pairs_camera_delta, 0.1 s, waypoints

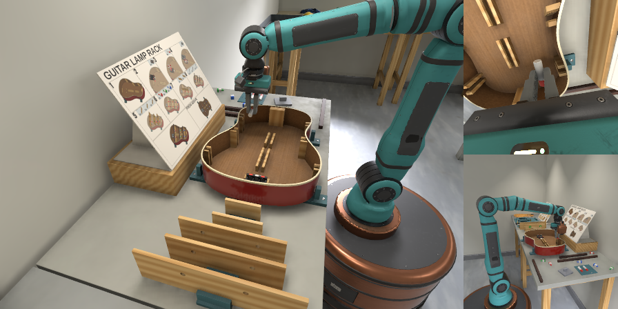R 70 -156 939, 2 79 61, -95 -17 25, 13. Camera 549, -2 -80 -60

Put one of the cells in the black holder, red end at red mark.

position x=+3 y=+55 z=-72 rotation rx=-1.0 ry=-0.3 rz=-0.4 grip=-5
